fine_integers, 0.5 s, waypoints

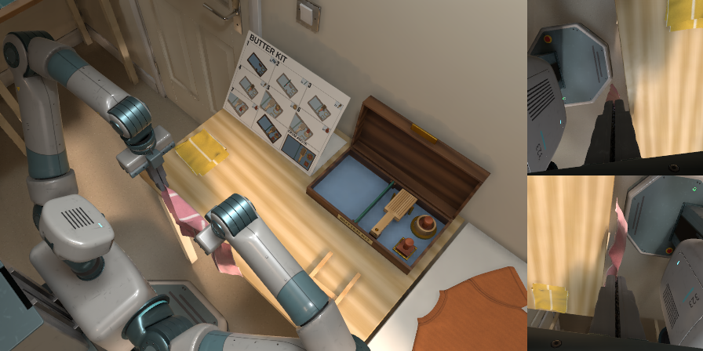R 311 -148 258, 0 37 -93, -100 0 0, 2. L 311 57 259, 0 -8 -100, 100 1 0, 2. Base. Camera 98 -557 1259, 36 38 -85, 71 -71 -2
31128,-14804,25755,-20159,20095,3857,188,31077,5721,25862,21752,21876,-918,175,0,0,0

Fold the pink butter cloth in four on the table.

38700,-14771,17177,-19468,21366,3637,0,38759,5737,17260,21756,21850,-945,148,9,-15,-2
